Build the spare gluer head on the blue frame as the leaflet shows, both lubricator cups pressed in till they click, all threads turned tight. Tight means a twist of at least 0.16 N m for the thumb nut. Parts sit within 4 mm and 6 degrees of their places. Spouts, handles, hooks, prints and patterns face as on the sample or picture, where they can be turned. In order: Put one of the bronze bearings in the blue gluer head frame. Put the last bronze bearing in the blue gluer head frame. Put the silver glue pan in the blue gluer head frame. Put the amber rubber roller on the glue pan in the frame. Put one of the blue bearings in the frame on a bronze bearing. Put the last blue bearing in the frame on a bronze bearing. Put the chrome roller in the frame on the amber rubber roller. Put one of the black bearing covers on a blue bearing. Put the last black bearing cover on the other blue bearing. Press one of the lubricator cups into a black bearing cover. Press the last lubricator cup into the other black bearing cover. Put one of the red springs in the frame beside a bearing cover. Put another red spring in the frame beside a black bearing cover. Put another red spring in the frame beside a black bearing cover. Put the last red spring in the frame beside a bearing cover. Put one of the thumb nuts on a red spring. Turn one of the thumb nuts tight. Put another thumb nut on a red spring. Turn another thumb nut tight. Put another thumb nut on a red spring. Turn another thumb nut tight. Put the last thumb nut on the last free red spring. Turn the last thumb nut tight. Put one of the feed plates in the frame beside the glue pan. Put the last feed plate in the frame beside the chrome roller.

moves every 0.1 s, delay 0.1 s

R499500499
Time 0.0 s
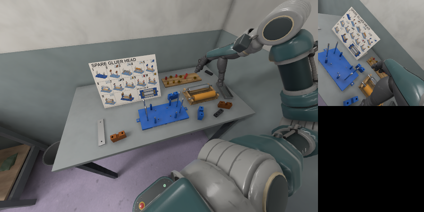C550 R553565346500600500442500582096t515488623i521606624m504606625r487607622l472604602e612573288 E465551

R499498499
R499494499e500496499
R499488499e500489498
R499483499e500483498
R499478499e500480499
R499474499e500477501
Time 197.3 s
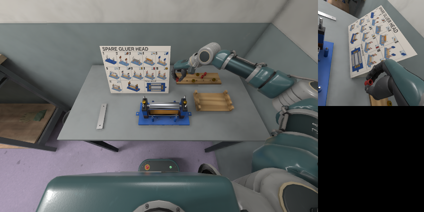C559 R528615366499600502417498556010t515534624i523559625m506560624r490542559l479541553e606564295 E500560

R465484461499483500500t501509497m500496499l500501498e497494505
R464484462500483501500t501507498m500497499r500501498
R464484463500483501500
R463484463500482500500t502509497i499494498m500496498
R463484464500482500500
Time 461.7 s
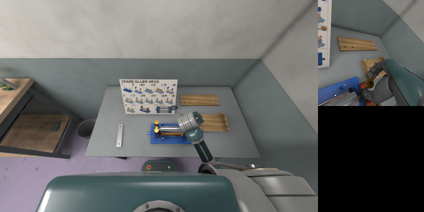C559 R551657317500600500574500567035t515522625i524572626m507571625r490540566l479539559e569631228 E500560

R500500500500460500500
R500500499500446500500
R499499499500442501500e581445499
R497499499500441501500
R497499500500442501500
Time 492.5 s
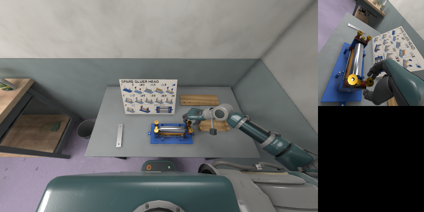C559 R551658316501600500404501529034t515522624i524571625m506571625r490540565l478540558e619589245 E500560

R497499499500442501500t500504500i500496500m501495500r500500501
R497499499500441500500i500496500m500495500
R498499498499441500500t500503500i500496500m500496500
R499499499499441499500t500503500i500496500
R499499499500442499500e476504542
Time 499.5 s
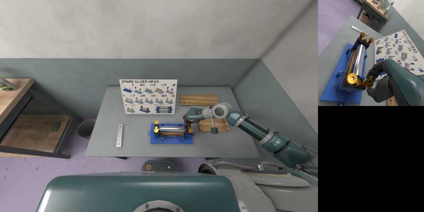C559 R551659317500600499411500547014t510532623i524563625m506559623r490541558l478541552e619589244 E500560

R496500495500551500500t508502500i499497500m500502501r500501499l500501499e473543447
R496500494500554499500r500501501l500500501e456555446
R497500495500556499500t510505499i499497499m500501500e440560452
R499501498500557499500t507505499i499498499
R500501500500557498500t505505499
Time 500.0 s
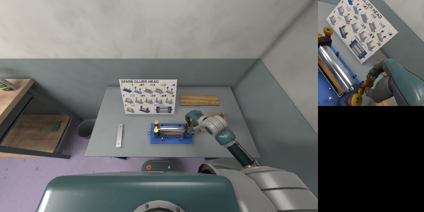C559 R550658317498600500476500597019t515529624i523563625m506563625r490542558l478541553e603610224 E500560

R501501500499556498500t504508498i500497499m500496498r500500501l501500501
R499501499499546499500t505516496i499493498m500493497
R499501499499526499500t504524492i499489497m499489496r499500500l501500500
Rt504527490i498488496m499487495r499501498l500500499
Rt505525491l500501498
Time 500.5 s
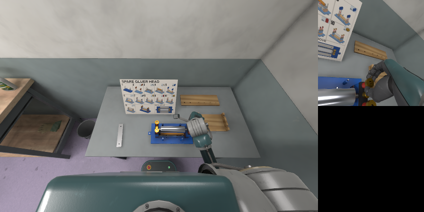C559 R551658317499600501546500589017t515530624i524562625m506562624r490542558l479541553e568630218 E500560

Rt505521493i498491497m500490496r500501498
R500501500500509499500t505515496i498494498m500494498
R500501500500528499500t505511497i499495498m500496498l500500499e477509514
R499500500500535499500t503507498i499497499m500498499e479510522
R498500501500522499500t500501500i500499500m500501500l500500501
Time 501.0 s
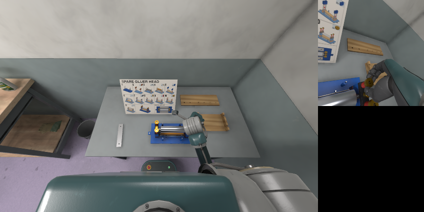C559 R551658317499600501566500575017t514529624i524563625m505560624r490543556l478542551e563632220 E500560

Rt501500500i500501500m500501500l500500501
R499500501499501500500t502499500m500502500
Rt503499500i500502500m500503500
Rt502499500i500503500m500503500
Rt502495500i500507501m500507501r500499502l500500501
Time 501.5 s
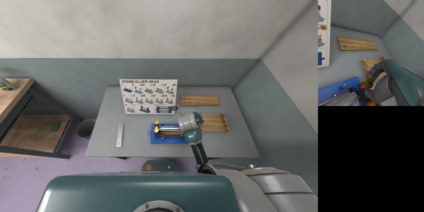C559 R551658317500600501574500567023t513526624i524564625m506563624r490543556l478542552e560633224 E500560

Rt502495500m500507501r500497504l501497503
Ri500504500r500499505l501499503
Rt500499500i500502500m501503500r500499503l501497504
Rt500501500r500500502l501498503
Rr500500502l501499503
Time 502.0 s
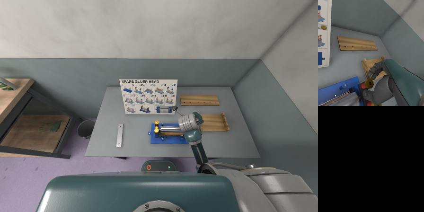C559 R551658317500600501574500567035t515521624i524571625m506571625r490541561l478539556e560633224 E500560

Rr500500502
Rr500500502
Rr500500502l500500501
R499500499500491500500r500500502
R498500498500472500500
R499500498500456500500r500499501l500501501e565476485
R500499498500450500500
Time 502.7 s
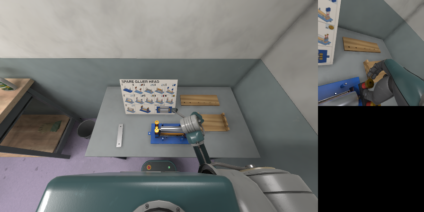C559 R551659317500600500562500578035t515522624i524571626m507572625r490541565l479538559e566631221 E500560

R499499499500449501500
R498499500500449501500e578448511
R498499500500449501500t500505500i500494500m500496500
R498499500500448501500t500510500i500489500m500490500
R499499500500458501500t500511500i500494499m500489500
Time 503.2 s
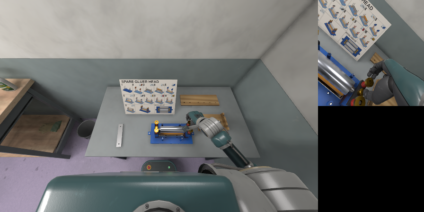C559 R551659316500600500477501597032t515523624i524570626m507571625r490540566l478539560e604609225 E500560

R500499500501478501500t500504500i500494499m500495500
Rt500504499i499495499m500499499
Rt499518494i498489498m499494497r500501498l501500498
R498500498500503500500t501530488i497484495m499487494r500500497
R498500499500510500500t502533485i497482493m499485493r500500497l501500497
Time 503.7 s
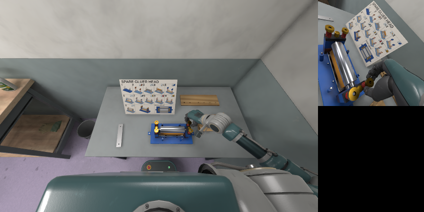C559 R551659316500600500443500582017t516530624i524562626m506563625r490540565l479539559e615596233 E500560

R498499499500516500500t502533485i497481492m499483492r500500497
R498499500500519500500t503533485r500500497l500500498
R499499500500519500500r500500497l500500498
R499499500500519500500t506533485i498483494r500500497l500500498
R499499500500519499500
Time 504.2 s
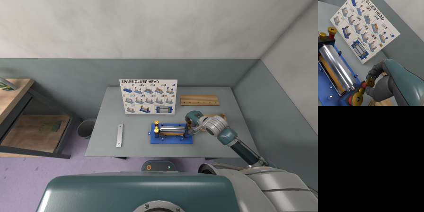C559 R550659316499600500465500594016t512531624i523560625m505563625r490540561l479539555e608605227 E500560

R499499500500519499500t509533485r500501497l500501498
R499499501500519499500t510531487m501484493l500501498
R499499501500519500500t511528488i495486494m501485493l500501498
R499499501500519500500t512526490i495488495m500486494r499501499l500501498
R499499500500519499500t514523492i496490496m499488495
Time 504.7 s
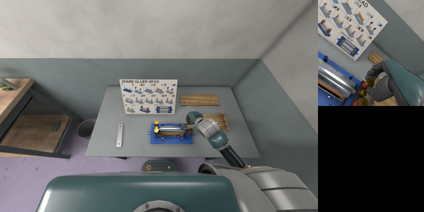C559 R550659316499600500499500600013t508532623i526558625m507563625r490541557l478541552e595616221 E500560

R499499500500519499500t516522493i496491497m499488496r500502499l500501499
R500499501500520499500t517521493m499487495
R500500501500520500500i497492497
R500500501500520499500t517520493
R502500500499519499500t509519493i498494497
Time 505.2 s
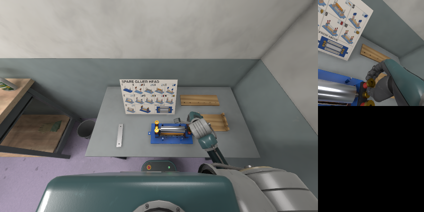C559 R550659317499600501532500595014t514532624i524557625m506565626r490543556l478542551e580625220 E500560

R502500499499519499500t499518493i498492497m500482492
R502499498500519499500t494520490i498490495m500484492e476510506
R501500496500519500500
R500500495499516500500t494511495i498490496m499486494
Rt493506498i498492498m499488496
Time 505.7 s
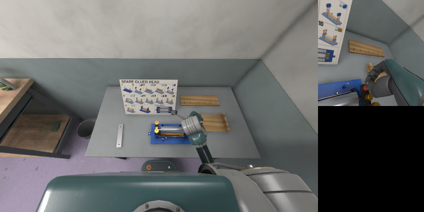C559 R550658317499600502562499579000t525549618i523554623m507560624r490543556l478542551e566631221 E500560

Rt493503499i499492498m498489496
Rt492499501i499494498m498491497
Rt492496502i500495498m498493497
R499501495t491495503i499497499m499494498
R497501497t491488504i500504500m500500499r499500503l501499503
R496501498t490478504i501513500m500508499r500499504l501497507
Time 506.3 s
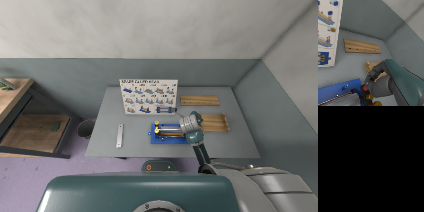C559 R550658318499600502567499574000t525547620i523556625m506561626r490543556l478542551e563632222 E500560

Rt491476503i501515500m500510499r500498508l500498505
Rt491476503m500509500
Rt496488501i500505500r500499504l500500502
R500501499500500500500t499498500r500500502
R503501496
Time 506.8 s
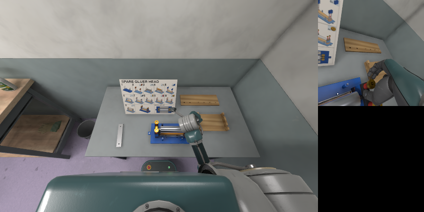C559 R549658318499600501568500574038t515519624i524572625m507572625r490541564l478539557e562633224 E500560

R504500494r500500501l501500502
R503499495
hold
hold
R498500500
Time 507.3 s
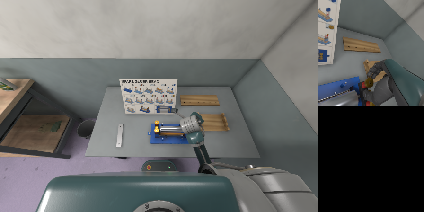C559 R551658317499600501568500574037t515520624i524572625m507573625r490541566l479539560e563632222 E500560

hold
hold
R499500499500483500500t500502500i500499500m500499500
R500500499500466500500t501512498i499495499m499494498r500500498l500500498e551481490
R501499499500458500500t501504500i499498500m500498500r500499500l500499500
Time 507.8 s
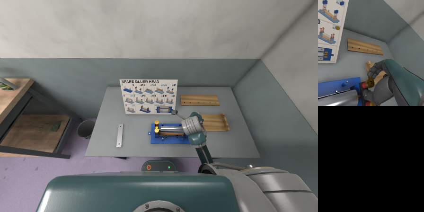C559 R551659317499600500556500583035t515522624i524572625m507572625r490541566l479539560e567631221 E500560

R500499499500458500500t501511498i499494499m500494499r500500498l500500498
R498499499500458500500t499496501i500498501m500497501r500500501l500500501e566460505
R498499500501460500500i501493501m500496501
R499499500500474501500t499495501i501497501m500496501
R498500499500490501500i500494500m500495500
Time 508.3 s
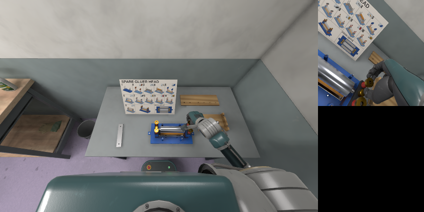C559 R551659316501600500487500599025t515525624i524565626m506565626r490540566l479539559e598614222 E500560

Rt501506499i499495499m500497499
R497500498500501500500t502519495i498490496m500493496r500500498l500500498
R498500498500507500500t503530490i497484494m499488494r500500497l501500497
R498499498500514500500t503530488i497482493m499486493r500500497
R498499499500517500500t504531487i497481493m499485493r500500497l501501497
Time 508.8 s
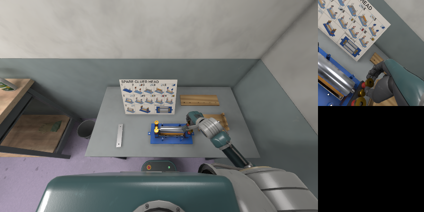C559 R550659316500600500490500600017t514530623i523562625m506561624r490540564l479539557e600613223 E500560

R498499499500518500500r500500497
R499499499500518500500t507530488r500500497l500500498
R499499500500518500500t509530488r500500497l500500498
R498499500500518499500
R498499499500518499500t512531487r500501497l500501498
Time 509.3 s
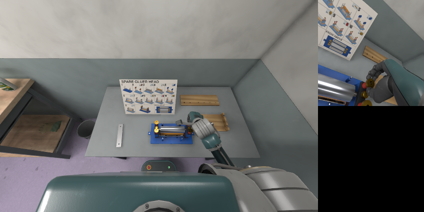C559 R550659317499600500522500598015t509531623i523560625m505562625r490540559l479540554e586622220 E500560

R499499499500519500500
R499499500500519500500t516530487m500483492l500501498
R499499500500518499500i498485494r499501499
R498499499500518499500t519531487l500501499
R498499499500519500500
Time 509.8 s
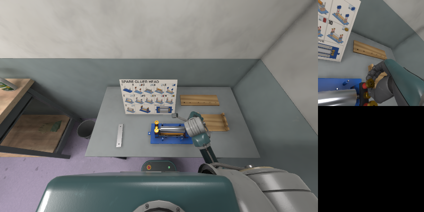C559 R550659317500600501551500586014t505531622i524558625m506562625r490541557l478541551e572629220 E500560

R497499500500518500500t521530487i496485494r500502499
R497499501500511500500
Rt522529487
R499500500500501500500t514529488
Rt512530486i496484493
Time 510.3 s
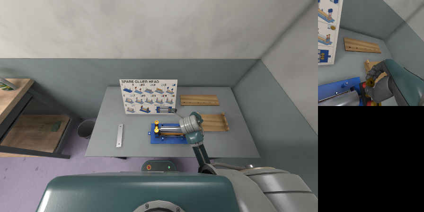C559 R550659317500600501567500574015t515531623i525559625m505562625r490543556l478542551e562632222 E500560

Rt509524491i497488495m500486494
Rt503508498i499496499m500495498
R500500500t500499500i500501500m500501500
Rt501499500i500502500
R500500499t501499500i500502500m500502500
Rt501499500i500502500m500502500
Rt501495500i500507500m500506500r500499501l500499501
R500500499t501491500i499513500m501508500r500499502
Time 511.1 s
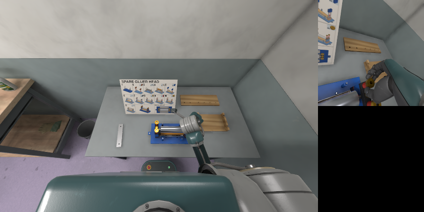C559 R550659317500600501567500574021t514528624i525562625m504565625r490543556l478542551e562632222 E500560

R500499498t501494500i498510500m501506500r500498506l501498505
R500499498i499505500r500499504l501499504
Rt500500501i499500500m501500500r500499506l501498504
Rm501500500r500499505l501499503
Rr500499503
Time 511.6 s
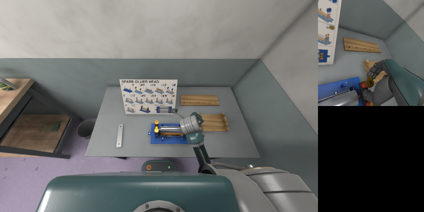C559 R551658317500600501567500574037t515521624i524573625m506573625r490541563l479539556e563632222 E500560

R499499500r500500502l500500502
R499491500e504501505
R499483499e503501508
R499479499l500501501e501501509
R499480499e499501509
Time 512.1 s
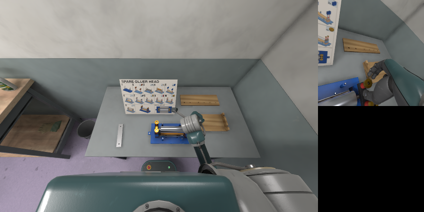C559 R551655317500600501567500574037t515521625i523573625m506573625r490540566l479539559e563632223 E500560

R499488500e500501506
R499495500
hold
hold
Ri500501500
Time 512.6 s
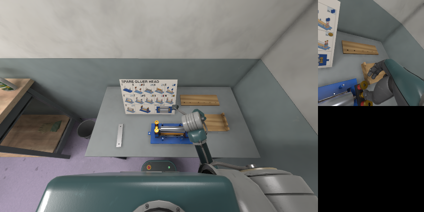C559 R551649317500600501567500574037t515521625i523573625m506573625r490540566l479539560e563633226 E500560

Rt515507500i501511501m500505501r500500501
Rt540525493i502533497m500522503r499500517l500499506
Rt550545477i503554483m499555495r496526548l496508530
R499500499t534559462i502551477m498568479r493578545l487542543
Rt500560456i501535476m498550476r494597513l479575521
Rt488538471i500515486m499523483r496572482l486571493
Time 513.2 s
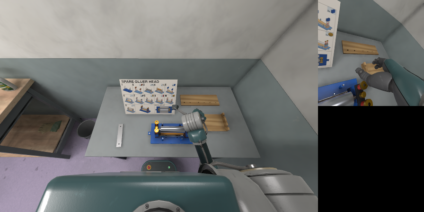C559 R551650317500600501567500574048t570565603i527628612m506629621r486571617l474550594e563633226 E500560

Rt488515489i500503497m500504496r500521489l495535487
Rt494502501i501499501m500491508r500502498l500511491
Rt495493510i501488510m500445522r501478513l501495504
Rt490486515i502478516m500402497r505426508l507457515
Rt482481515i502478515m501409454r507405469l516423494
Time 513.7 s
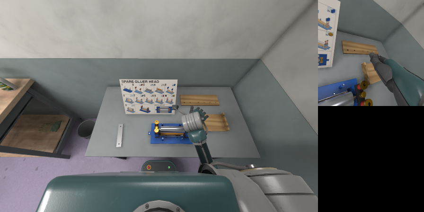C559 R551650317500600501567500574018t557600579i527636605m505630620r483631610l460617591e563633226 E500560

Rt481485509i501483509m502452443r505434443l516432460
Rt486491504i500490505r502478452l517469454
Rt494496500m500499490l504497474
Rt499497501m500500494r500500495l499501491
Rt500498501m500501495r500500498
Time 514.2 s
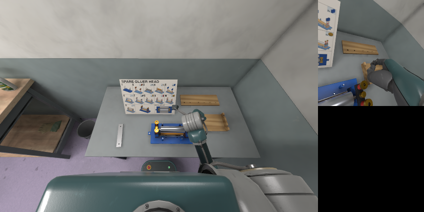C559 R551650317500600501567500574000t533580594i529610621m505539569r490537563l478537559e563633226 E500560

R497499501500499500500t500498501r500501497l500500498
R493499505500495500500r500501497
R486498512500490501500t499500500e507500512
R479497518500485502500e511499518
R473495522501480502500e513499524
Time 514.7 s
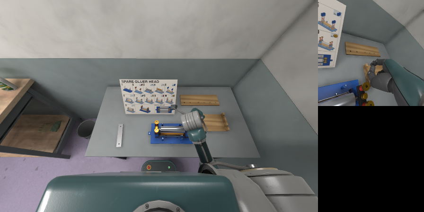C559 R548649319499600501562500579000t533578595i529610622m505540564r490538559l478537555e564633228 E500560

R469493525501476502500e516498529
R464491526501472502500e519495535
R461489527501468501500e521491539
R460488525502465500500e523488542
R461487522502463500500e526484544
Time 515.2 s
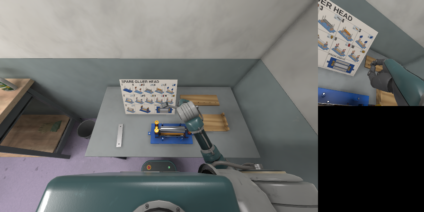C559 R532646332497600500521500598000t532578595i529610622m505540564r490538559l478537555e572631245 E500560

R464487518501462499500e527479545
R469486515501463498500e528473545
R476485513501464498500e529468544
R483484511500466498500e529464541
R490483510500469499500e529460537
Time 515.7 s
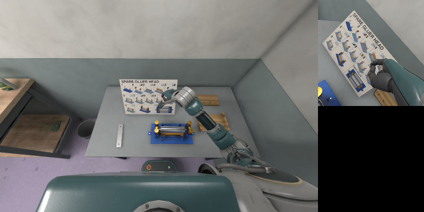C559 R515639341500600501457499590000t532578595i529610622m505540564r490538559l478537555e585619268 E500560

R497482510500472500500e528456532
R504480510500476500500e527455527
R509478511500480501500e526454522
R512476512500483503500e524455516
R515473513500487504500e522457510
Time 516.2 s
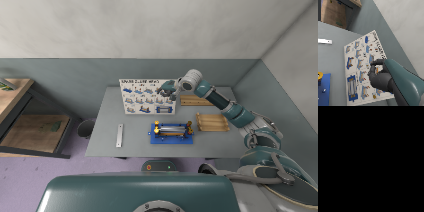C559 R515630347502600501420501561000t532578595i529610622m505540564r490538559l478537555e598597284 E500560

R517472514501491505500e519460506
R517472513502494505500e518464502
R516473513502496505500e515468500
R515474511502497505500e513472498
R513477510503499505500e510478497
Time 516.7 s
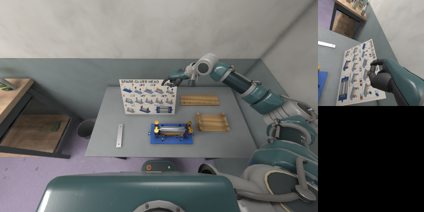C559 R523616354494600503412493547000t532578595i529610622m505540564r490538559l478537555e608578288 E500560

R511481508503500504500e508484496
R508485506502500503500e506487497
R504490503501500502500
R501496501
hold
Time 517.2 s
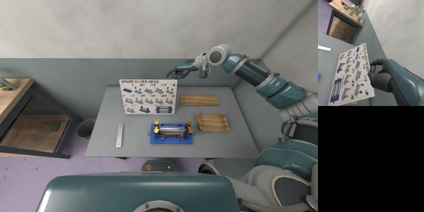C559 R529607359487599507412485546000t532578595i529610622m505540564r490538559l478537555e611569286 E500560

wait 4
R498499498
hold
hold
hold
B501497500
B504490500
B508480500
